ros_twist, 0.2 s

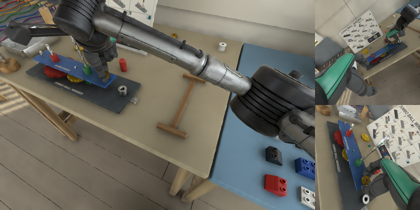R 550 156 75, 0 0 -100, 95 31 0, 25, tips 14 25 125, 25 64 125, 6 66 125, -10 43 56, -22 42 51. L 421 444 304, -5 -8 -100, -90 44 0, 70, tips 15 -4 124, 24 -89 125, 6 -89 125, -10 -40 66, -22 -39 59. Base. Head 0 34. Camera 219 0 355, 61 0 -79, 0 -100 0

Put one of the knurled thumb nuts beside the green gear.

right_twist: {linear: {x: 0.000, y: 0.000, z: 0.000}, angular: {x: 0.00, y: 0.00, z: 0.00}}
right_gripper: {position: 0.036}
right_thumb: {thumb_x: 0.003, thumb_y: -0.021, thumb_z: 0.000}
right_index: {index_x: -0.004, index_y: 0.032, index_z: 0.000}
right_middle: {middle_x: 0.000, middle_y: 0.029, middle_z: 0.001}
right_ring: {ring_x: 0.000, ring_y: -0.011, ring_z: 0.013}
right_little: {little_x: 0.001, little_y: -0.010, little_z: 0.010}
left_twist: {linear: {x: 0.000, y: 0.000, z: 0.000}, angular: {x: 0.00, y: 0.00, z: 0.00}}
left_gripper: {position: 0.070}
left_thumb: {thumb_x: 0.000, thumb_y: 0.000, thumb_z: 0.000}
left_index: {index_x: 0.000, index_y: 0.000, index_z: 0.000}
left_middle: {middle_x: 0.000, middle_y: 0.000, middle_z: 0.000}
left_ring: {ring_x: 0.000, ring_y: 0.000, ring_z: 0.000}
left_little: {little_x: 0.000, little_y: 0.000, little_z: 0.000}
cmd_vel: {linear: {x: 0.000, y: 0.000}, angular: {z: 0.00}}
head: {pan: 0.00, tilt: 0.00}
